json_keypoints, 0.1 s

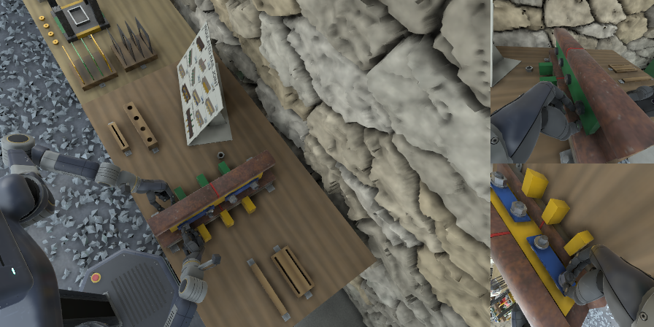R 408 -8 84, 5 99 -11, 45 -12 -89, 19, tips 15 30 123, 24 66 125, 6 63 125, -10 40 64, -21 40 58. L 393 104 89, 0 -71 -71, -100 0 0, 9, tips 15 -30 124, 15 -64 125, 6 -43 74, -10 -40 66, -21 -39 60. Base. Camera 374 -294 1286, 27 30 -91, 83 -55 7
{"right": {"points": [402.0, -127.2, 96.7, 399.4, -5.7, 101.0, 417.0, -10.4, 66.2], "thumb": [15.2, 30.3, 123.4], "index": [23.6, 66.0, 125.1], "middle": [5.9, 63.1, 124.8], "ring": [-9.7, 40.0, 64.0], "little": [-21.1, 39.6, 57.7]}, "left": {"points": [392.9, 188.5, 174.0, 378.8, 103.6, 89.1, 408.0, 103.7, 89.2], "thumb": [15.2, -29.6, 124.3], "index": [15.1, -64.2, 125.1], "middle": [6.4, -43.4, 74.4], "ring": [-9.9, -40.3, 66.4], "little": [-21.3, -39.2, 59.9]}, "base": [0.0, 0.0, 0.000]}

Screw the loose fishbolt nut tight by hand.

{"right": {"points": [404.1, -128.0, 97.4, 404.8, -7.5, 94.2, 413.3, -10.4, 72.5], "thumb": [20.3, 68.7, 104.3], "index": [20.8, 44.3, 116.7], "middle": [5.3, 42.9, 114.5], "ring": [-9.7, 40.0, 61.1], "little": [-20.4, 39.6, 55.6]}, "left": {"points": [392.8, 187.3, 174.0, 378.4, 102.5, 89.1, 407.7, 102.5, 89.2], "thumb": [15.3, -29.8, 124.8], "index": [15.2, -64.2, 125.6], "middle": [6.3, -43.2, 74.7], "ring": [-10.0, -40.2, 66.5], "little": [-20.9, -38.4, 59.4]}, "base": [-0.1, -0.1, 0.000]}
